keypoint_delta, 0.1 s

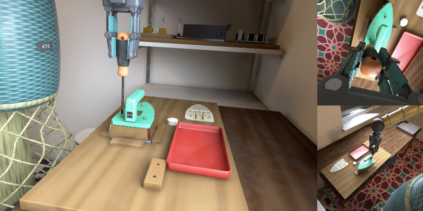R -81 41 536, 0 100 0, 99 0 -14, 31. Camera 280, 2 31 95, 100 -5 0

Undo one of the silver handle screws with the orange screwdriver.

R501503499506501481492500525
